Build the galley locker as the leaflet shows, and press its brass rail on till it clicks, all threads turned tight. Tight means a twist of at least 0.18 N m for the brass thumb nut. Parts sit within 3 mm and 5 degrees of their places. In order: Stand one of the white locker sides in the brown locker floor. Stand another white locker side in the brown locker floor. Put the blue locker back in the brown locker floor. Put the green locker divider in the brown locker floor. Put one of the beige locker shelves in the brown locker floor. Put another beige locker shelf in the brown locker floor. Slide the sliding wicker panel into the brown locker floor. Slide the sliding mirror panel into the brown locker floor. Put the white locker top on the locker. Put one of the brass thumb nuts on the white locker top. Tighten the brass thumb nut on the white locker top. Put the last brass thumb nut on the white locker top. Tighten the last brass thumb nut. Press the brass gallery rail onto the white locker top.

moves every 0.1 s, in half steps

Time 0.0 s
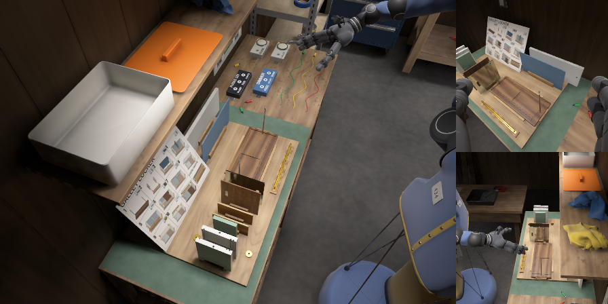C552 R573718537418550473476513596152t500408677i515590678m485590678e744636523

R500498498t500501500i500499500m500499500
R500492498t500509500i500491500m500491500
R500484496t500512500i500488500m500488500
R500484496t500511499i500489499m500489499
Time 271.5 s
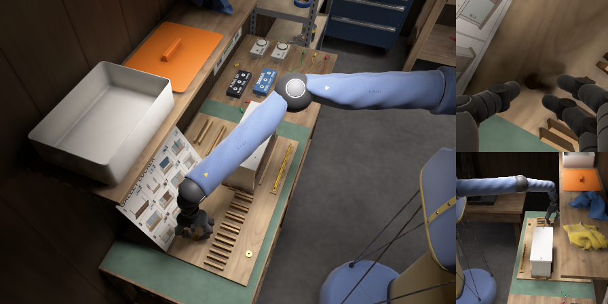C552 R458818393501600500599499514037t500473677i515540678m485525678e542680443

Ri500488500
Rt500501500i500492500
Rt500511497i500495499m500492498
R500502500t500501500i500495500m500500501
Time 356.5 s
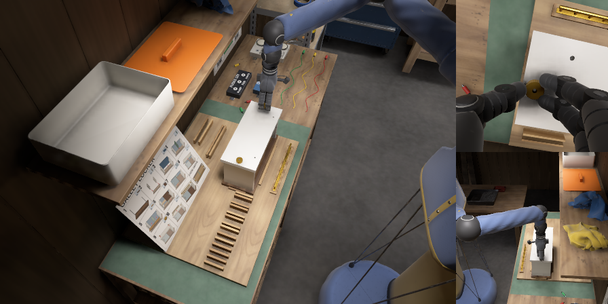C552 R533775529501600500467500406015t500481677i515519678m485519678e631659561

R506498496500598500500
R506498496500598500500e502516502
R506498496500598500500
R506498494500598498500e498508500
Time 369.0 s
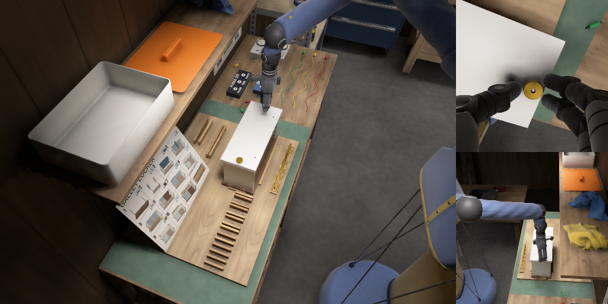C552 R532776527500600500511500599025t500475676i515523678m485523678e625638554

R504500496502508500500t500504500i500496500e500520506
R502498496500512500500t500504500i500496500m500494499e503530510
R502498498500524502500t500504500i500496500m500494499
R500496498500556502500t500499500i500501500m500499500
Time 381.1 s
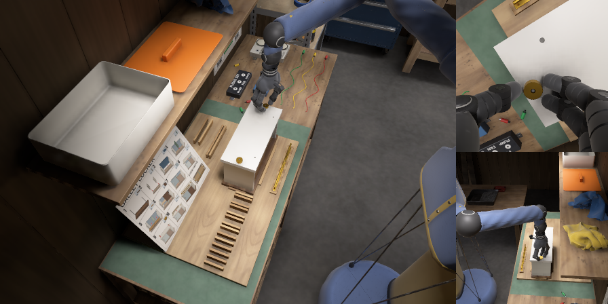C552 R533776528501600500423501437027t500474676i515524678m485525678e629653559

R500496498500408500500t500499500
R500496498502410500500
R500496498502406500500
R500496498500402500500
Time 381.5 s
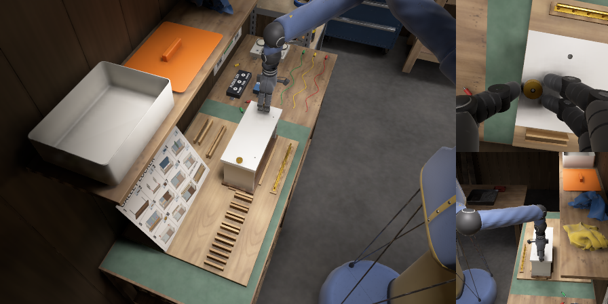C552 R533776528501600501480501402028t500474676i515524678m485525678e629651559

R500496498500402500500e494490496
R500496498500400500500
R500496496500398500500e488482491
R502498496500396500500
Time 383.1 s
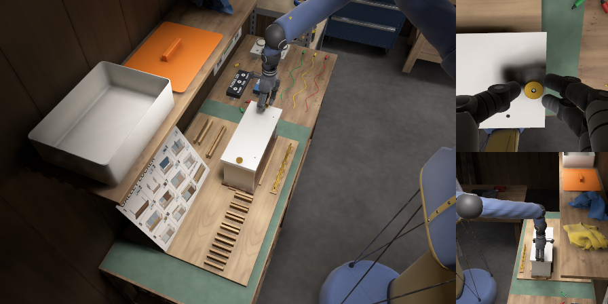C552 R532776527500600500537500593028t500474676i515524678m485525678e624635553

R504498498502412500500
R502496496500450500500
hold
R502496498
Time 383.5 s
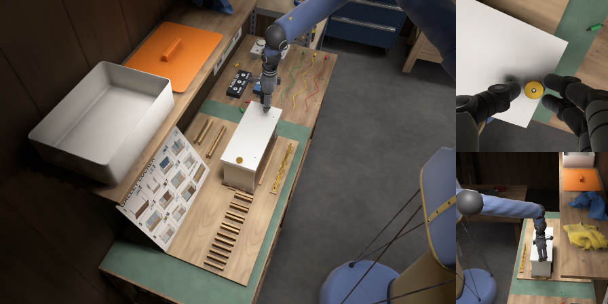C552 R533776527501600500507500600028t500474676i515524678m485525678e623632551

hold
Rt500504500i500496500m500496500
R502496498500504500500e498516504
R502496498500508500500t500504500i500496500e503526510
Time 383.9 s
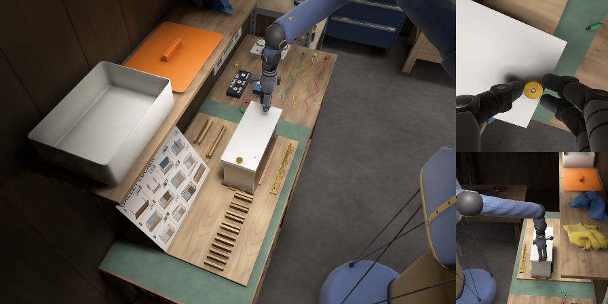C552 R533776527501600500509500600022t500477676i515521678m485522678e623633551

R502496498500514500500t500504500i500496500m500496500e507528512
R500496498500530500500t500501500i500496500
R500496498500562500500t500499500i500495500m500496500
R500496498500590500500i500501500m500496500
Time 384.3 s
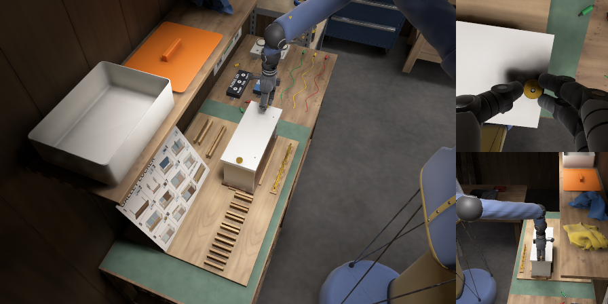C552 R532776528501600500540500592019t500477677i515517678m485519678e624637553

R500498498500600500500t500503499i500499500m500499500
R500498498500602500500t500510497i500495498m500495498e502526508
R500496498502602500500t500515495i500489496m500490496
R500496498502602500500t500517494i500487495m500487495
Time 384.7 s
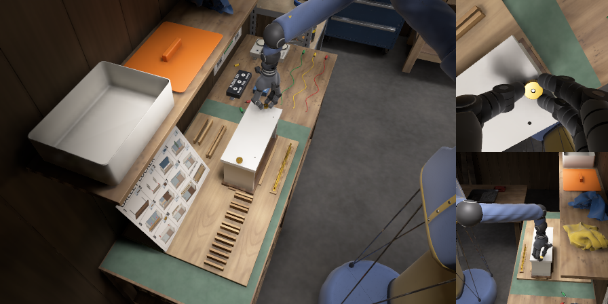C552 R532776528501600500591499541015t500480676i515517678m485518678e626642555

R500496500500602500500m500487495e502526506
R502496500500602502500t500516494i500487495m500486495
R502496500500602500500e504520506
R502496500500602500500
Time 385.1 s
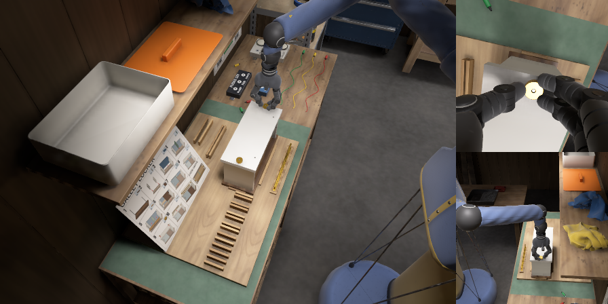C552 R532776528501600500595499468014t500481676i515517678m485518678e627647557

R502498498500602500500
R502498498500602500500e502520504
R504496498500604500500
R502496498500602500500
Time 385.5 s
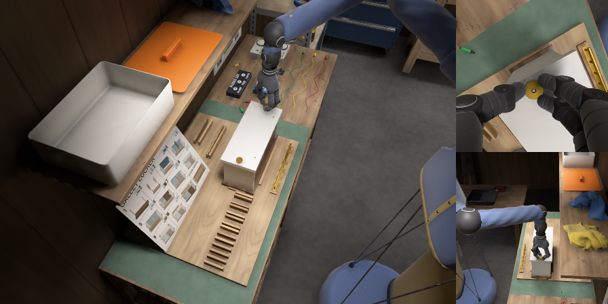C552 R532776529500600500548500412014t500481676i515517678m485518678e629650558

R502498498500600500500e502520504
R502496498500596500500e498506500
R502496498500596500500e498504500
R502496498500598500500
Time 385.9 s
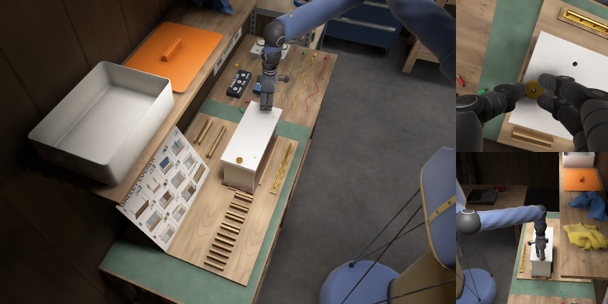C552 R533776529500600500480500402014t500481676i515517678m485518678e629652559

R502498498500600500500e500514502
R502498498500600500500
R502496498500600500500e500516502
R502498498500598500500
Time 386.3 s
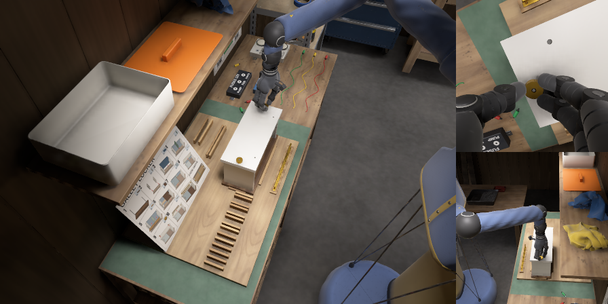C552 R533776528501600500420501440014t500481676i515517678m485518678e630655560

R502498498500598500500e500516502
R502496498500598502500
R502496496500598502500e502514502
R502498498500598500500
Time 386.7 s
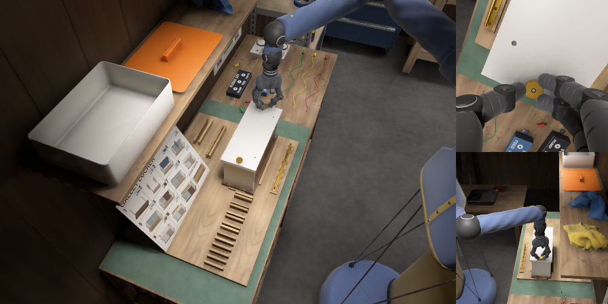C552 R533776528500600500400500506014t500481676i515517678m485518678e631658560

R500496498500598500500
R502498498500580500500e498510500
R502498498500542500500
hold
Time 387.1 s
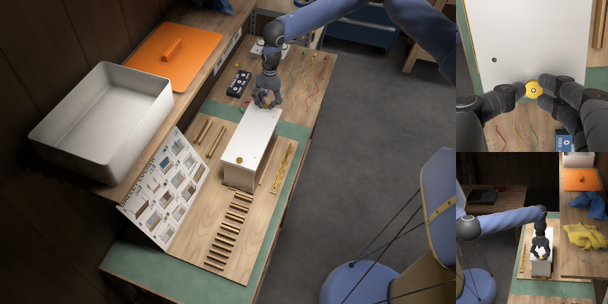C552 R533776528501600500413501550014t500480676i515517678m485517678e631659560

hold
R502496498500500500500
hold
hold
hold
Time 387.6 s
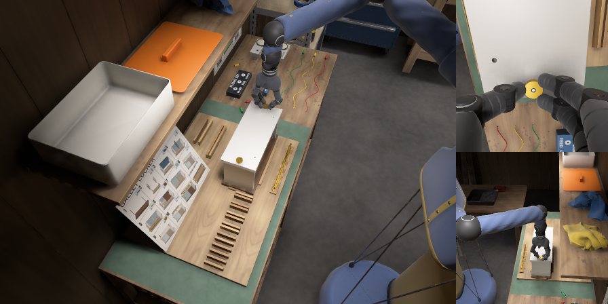C552 R533776528501600499413501550014t500480676i515517678m485517678e631659560

R502496498502496500500t500514494i500488495m500488495
R502496500502492502500t500506498i500494498m500495498
R502496500502488502500t500499500i500501500m500501500
R502496500502478500500t500499500i500502500m500502500
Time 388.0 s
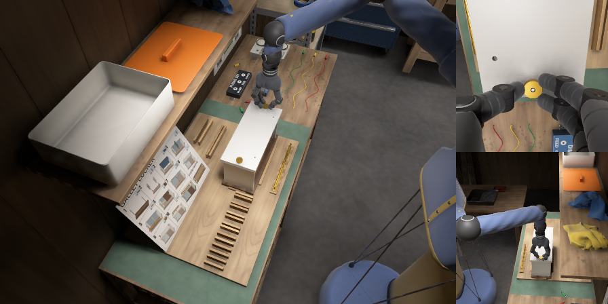C552 R533776528500600500411500545017t500478677i515518678m485518678e631659560

R502498500500448500500t500498500i500503500m500503500
R502498498500416500500t500497500i500503500m500504500e496494498
R502498498500402500500t500496500i500506500m500505500
R502496498502398500500i500505500m500504500e494484496
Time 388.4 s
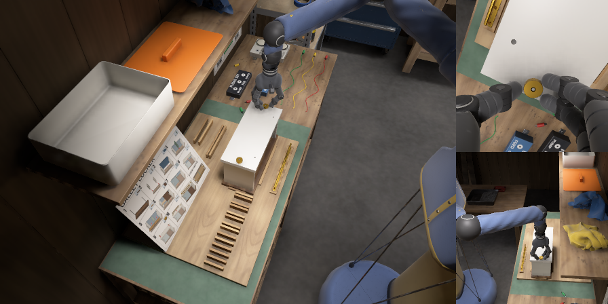C552 R533776528501600500401500488026t500474677i515523678m485523678e631658560

R502496498502400500500m500503500
R502494496500400500500i500501500
R500496498500400500500e492492496
R500496500500400500500
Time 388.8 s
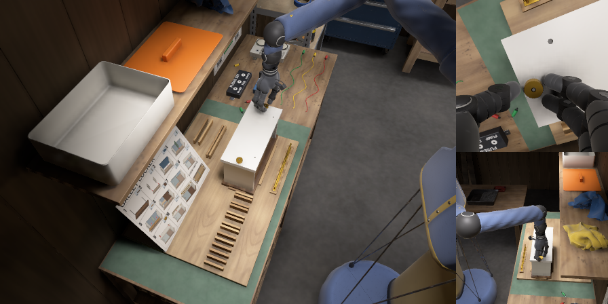C552 R533776529500600500434500425029t500473677i515525678m485525678e630655560

R500496498500400500500e494486496
R502498498500400500500
R500496498502400500500
R502496496502400500500e490486494
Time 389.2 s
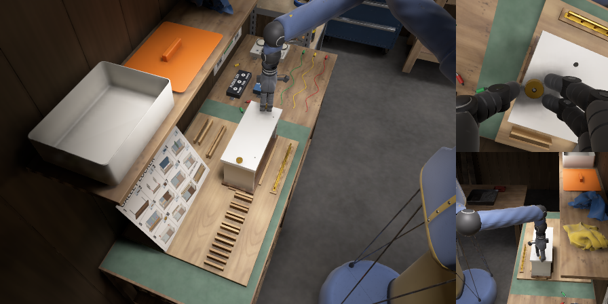C552 R533776529501600500501500400029t500473677i515525678m485525678e629652559

R500496496500400500500
R500496496500400500500
R500498496500400500500e490486494
R500496496500400500500
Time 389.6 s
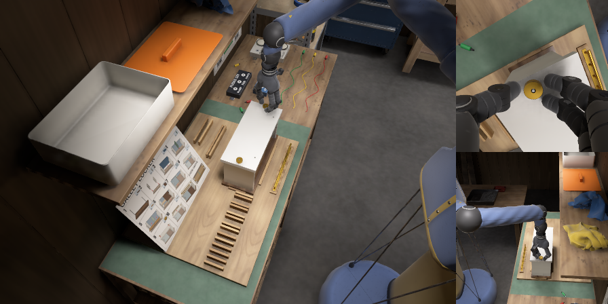C552 R532776528501600500567499426029t500473677i515525678m485525678e628648558

R500494496502402500500
R502496496502400500500e492486494
R502496496500400500500
R502496496500400500500e490482492
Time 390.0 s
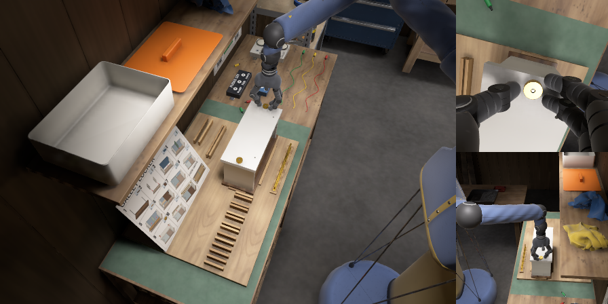C552 R532776528501600500599499489029t500473677i515525678m485525678e627644556

R502496496500400500500
R502496496500400500500e492480492
R502496496500402500500
R502496496500400500500
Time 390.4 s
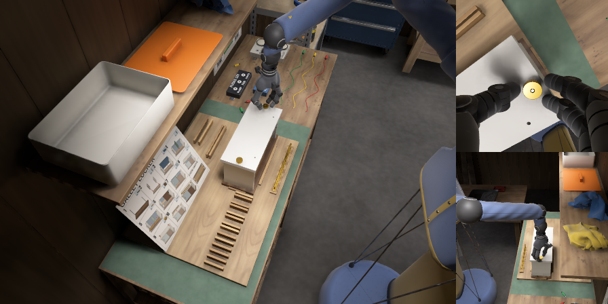C552 R532776528501600500582499557029t500473677i515525678m485525678e625640554

R502496496500400500500e492482492
R504498496500400500500
R504496496500402500500
R502496496500428500500e492484492
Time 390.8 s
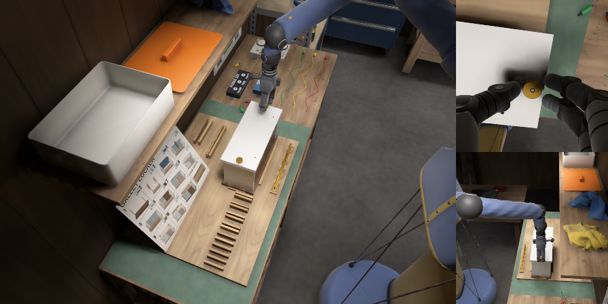C552 R532776528501600500525500597029t500473677i515525678m485525678e624635553

hold
R502496496500494500500
hold
Rt500502500i500498500m500499500
R500496496500502502500t500506500i500495500m500495500
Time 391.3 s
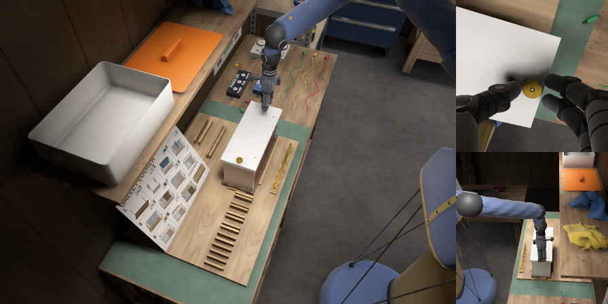C552 R533776528501600500519500598027t500474677i515524678m485524678e623634552

R500498494500504502500i500495500e504522508
R502498496500510500500t500506500i500495500m500495500e505530512
R502498498500518500500t500500499i500495500m500495500e505532512
R500496498500542500500i500495500m500495500
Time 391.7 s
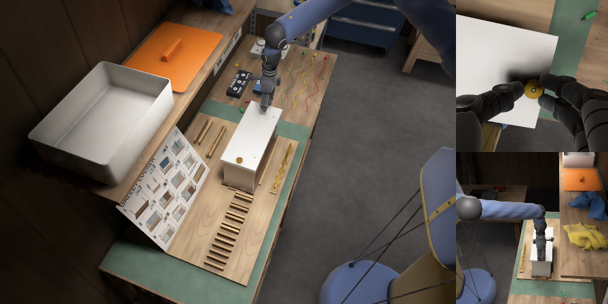C552 R532776527500600500529500596018t500478677i515518678m485519678e625638554

R500498498500574500500t500503499i500499500m500499500
R500498498500594500500t500514496i500494497m500493497
R500496496500598500500t500521492i500487494m500486494e500524506
R502496498500600500500t500524489i500482492m500481492
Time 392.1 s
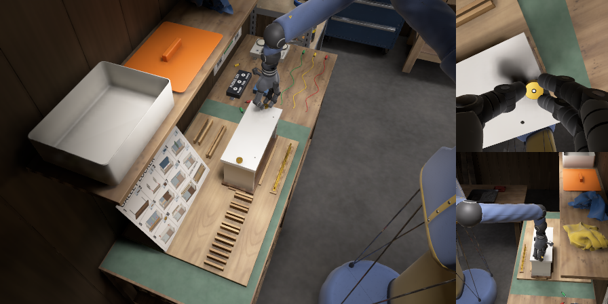C552 R532776528500600500582500558014t500482676i515517678m485519678e626642556

R502496498500600500500
R504498500500600500500t500522490m500480492e504522506
R504498498500600500500
R502498498500598500500i500485494
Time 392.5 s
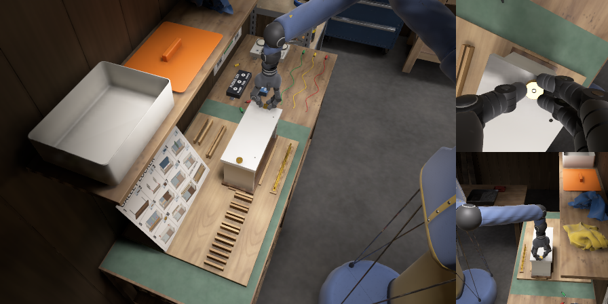C552 R532776528500600500599500489012t500482676i515515677m485518678e628646557

R502498498500598500500e500520504
R502498498498600500500
R502498498498600500500
R504500498500600500500e502518504
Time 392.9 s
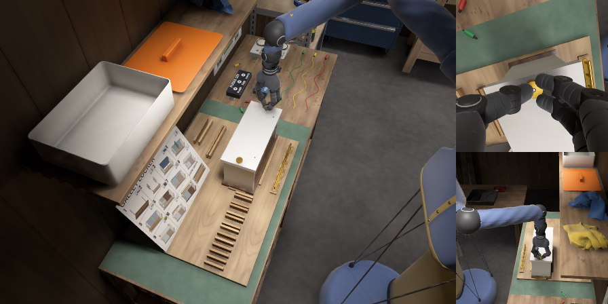C552 R532775529500600500568500426002t500490672i515513676m485516677e629650559

R502504498500600500500t500511496i500488496m500485494
R500504498498600500500
R500504498498592500500t500513494i500488495m500485494e500512502
R500506498498576500500
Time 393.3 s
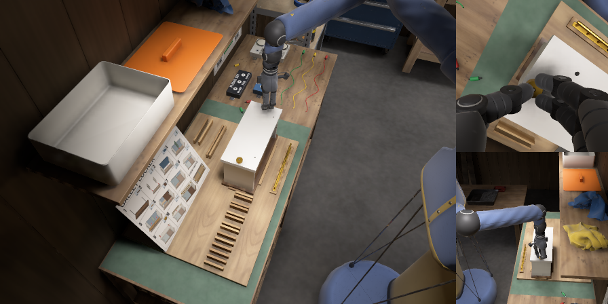C552 R533775529500600500506500400001t500490673i515513677m485516677e630653559

R500506498500560500500t500514493i500486493m500484493e498504500
R500506498500554500500
R500506498498552500500
R500506498498552500500
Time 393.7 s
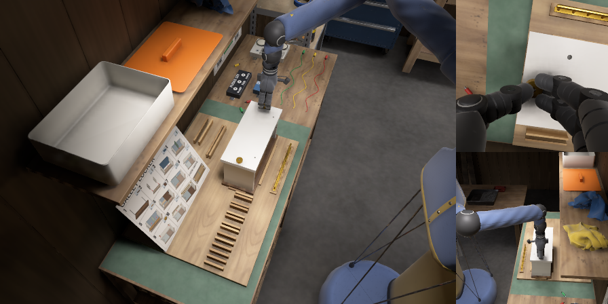C552 R533775528500600500467500406001t500490673i515513677m485516677e630653559

R500506498498552502500e502510502
R500506498500552502500
R500506498500552502500
R500506498498552500500
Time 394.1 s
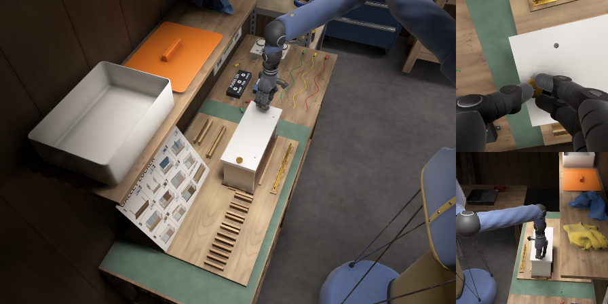C552 R533775528500600501434501424001t500490673i515513677m485515677e630654559

R500506500498554500500
R500506500498554502500
R502506498500552502500e508508504
R502506498500552502500
